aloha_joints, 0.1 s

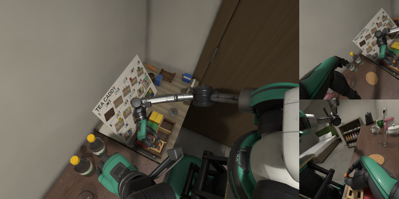R joints 58 15 -58 59 114 -100 -26, 388 5 122, -86 2 -51, 4 100 -3, 2, tips 14 35 125, 16 59 126, 7 44 67, -10 42 60, -21 40 54. L joints 62 54 -23 127 70 -104 35, 429 205 356, 0 0 -100, -96 27 0, 96, tips 15 12 123, 21 -106 124, 4 -106 125, -13 -107 122, -28 -104 102. Torso joints 283. Base. Camera 346 254 848, 21 -53 -82, -90 -42 4
[1.079, 0.938, -0.400, 2.208, 1.217, -1.819, 0.604, 1.00, 0.015, 0.012, 0.123, 0.021, -0.106, 0.124, 0.004, -0.106, 0.125, -0.013, -0.107, 0.122, -0.028, -0.104, 0.102, 1.019, 0.257, -1.007, 1.024, 1.983, -1.748, -0.451, 0.02, 0.014, 0.035, 0.125, 0.016, 0.059, 0.126, 0.007, 0.044, 0.067, -0.010, 0.042, 0.060, -0.021, 0.040, 0.054, 0.283, 0.000, 0.000, 0.000]

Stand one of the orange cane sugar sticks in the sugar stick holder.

[1.079, 0.938, -0.400, 2.208, 1.217, -1.819, 0.604, 1.00, 0.015, 0.012, 0.123, 0.021, -0.106, 0.124, 0.004, -0.106, 0.125, -0.013, -0.107, 0.122, -0.028, -0.104, 0.102, 1.014, 0.252, -1.009, 1.010, 1.977, -1.747, -0.466, 0.00, 0.015, 0.041, 0.123, 0.017, 0.053, 0.124, 0.007, 0.044, 0.067, -0.010, 0.042, 0.060, -0.021, 0.040, 0.054, 0.283, 0.000, 0.000, 0.000]
